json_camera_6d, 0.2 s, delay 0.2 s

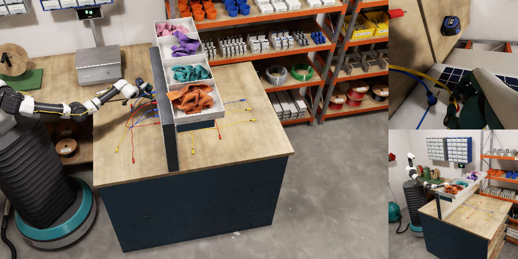R -259 -215 2351, 76 34 56, -21 -69 69, 4, tips 18 33 106, 19 59 108, 6 45 63, -10 43 56, -22 42 51. Base. Camera 1691, -3 -68 -73
{"arm": {"position": [-0.259, -0.215, 2.351], "rotation": [-0.621, 0.643, 0.449, -0.210, -0.688, 0.694], "gripper": 0.004, "thumb": [0.018, 0.033, 0.106], "index": [0.019, 0.059, 0.108], "middle": [0.006, 0.045, 0.063], "ring": [-0.010, 0.043, 0.056], "little": [-0.022, 0.042, 0.051]}, "base": [0.000, 0.000, 0.000]}

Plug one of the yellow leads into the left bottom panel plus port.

{"arm": {"position": [-0.268, -0.215, 2.349], "rotation": [-0.323, 0.799, 0.508, -0.200, -0.582, 0.788], "gripper": 0.011, "thumb": [0.018, 0.029, 0.107], "index": [0.017, 0.065, 0.107], "middle": [0.006, 0.044, 0.071], "ring": [-0.010, 0.041, 0.062], "little": [-0.021, 0.040, 0.055]}, "base": [0.000, 0.000, 0.000]}
